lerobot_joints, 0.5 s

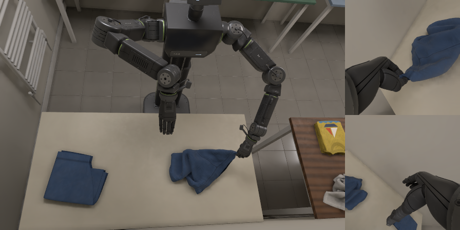R joints 136 38 -117 101 -86 68 -120, 550 -146 588, 0 0 -100, 100 0 0, 81, tips 13 -10 103, 18 89 104, 3 90 105, -11 90 102, -24 88 86. L joints 69 51 -104 70 101 -20 -20, 585 311 153, 0 1 -100, -87 49 0, 0, tips 16 -41 101, 14 -53 106, 4 -43 103, -10 -42 102, -23 -44 92. Torso joints 917. Base. Camera 899 -265 1445, -40 14 -91, 7 99 12
{"right_j1.pos": 136.4, "right_j2.pos": 37.8, "right_j3.pos": -116.8, "right_j4.pos": 100.5, "right_j5.pos": -86.2, "right_j6.pos": 68.1, "right_j7.pos": -119.8, "right_grip.pos": 100, "right_thumb_x.pos": 12.5, "right_thumb_y.pos": -10.3, "right_thumb_z.pos": 103.3, "right_index_x.pos": 17.7, "right_index_y.pos": 89.0, "right_index_z.pos": 104.3, "right_middle_x.pos": 3.3, "right_middle_y.pos": 89.6, "right_middle_z.pos": 105.3, "right_ring_x.pos": -10.5, "right_ring_y.pos": 89.9, "right_ring_z.pos": 102.2, "right_little_x.pos": -23.7, "right_little_y.pos": 87.8, "right_little_z.pos": 85.8, "left_j1.pos": 68.8, "left_j2.pos": 51.0, "left_j3.pos": -104.4, "left_j4.pos": 69.9, "left_j5.pos": 100.8, "left_j6.pos": -20.4, "left_j7.pos": -19.6, "left_grip.pos": 0, "left_thumb_x.pos": 15.6, "left_thumb_y.pos": -41.4, "left_thumb_z.pos": 100.8, "left_index_x.pos": 13.7, "left_index_y.pos": -53.3, "left_index_z.pos": 105.9, "left_middle_x.pos": 4.0, "left_middle_y.pos": -42.5, "left_middle_z.pos": 103.4, "left_ring_x.pos": -10.3, "left_ring_y.pos": -42.4, "left_ring_z.pos": 102.3, "left_little_x.pos": -23.5, "left_little_y.pos": -44.1, "left_little_z.pos": 92.1, "t1.pos": 916.9, "forward.pos": 0.0, "left.pos": 0.0, "turn_left.pos": 0.0}

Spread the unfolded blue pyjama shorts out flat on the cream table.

{"right_j1.pos": 136.4, "right_j2.pos": 37.7, "right_j3.pos": -116.8, "right_j4.pos": 100.5, "right_j5.pos": -86.2, "right_j6.pos": 68.1, "right_j7.pos": -119.7, "right_grip.pos": 100, "right_thumb_x.pos": 12.5, "right_thumb_y.pos": -10.3, "right_thumb_z.pos": 103.3, "right_index_x.pos": 17.8, "right_index_y.pos": 89.0, "right_index_z.pos": 104.3, "right_middle_x.pos": 3.3, "right_middle_y.pos": 89.6, "right_middle_z.pos": 105.3, "right_ring_x.pos": -10.6, "right_ring_y.pos": 89.9, "right_ring_z.pos": 102.2, "right_little_x.pos": -23.7, "right_little_y.pos": 87.8, "right_little_z.pos": 85.8, "left_j1.pos": 71.9, "left_j2.pos": 52.0, "left_j3.pos": -109.9, "left_j4.pos": 76.7, "left_j5.pos": 89.6, "left_j6.pos": -17.3, "left_j7.pos": -4.7, "left_grip.pos": 0, "left_thumb_x.pos": 16.7, "left_thumb_y.pos": -61.7, "left_thumb_z.pos": 88.7, "left_index_x.pos": 17.0, "left_index_y.pos": -31.2, "left_index_z.pos": 96.8, "left_middle_x.pos": 4.3, "left_middle_y.pos": -37.3, "left_middle_z.pos": 100.7, "left_ring_x.pos": -10.3, "left_ring_y.pos": -43.0, "left_ring_z.pos": 102.3, "left_little_x.pos": -23.3, "left_little_y.pos": -44.9, "left_little_z.pos": 92.2, "t1.pos": 916.9, "forward.pos": 14.0, "left.pos": 18.3, "turn_left.pos": 0.0}
